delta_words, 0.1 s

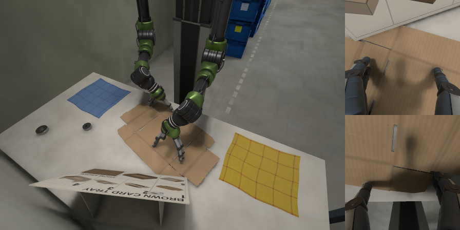R -76 674 650, 11 98 13, -89 4 46, 126, tips 0 -75 145, 12 74 147, -12 74 147. L -34 666 358, -14 89 -43, -87 10 49, 126, tips 0 76 145, 12 -74 146, -12 -74 147. Base. Camera 693, -1 76 66, 100 2 0

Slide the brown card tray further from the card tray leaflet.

R left 2 down 4 near 6 tipnear 2 ccw 3 tipright 2 close 9t500501500i500486504m500500501 L left 1 down 2 near 1 tipaway 0t500499500i500500500m500501500 B500500500
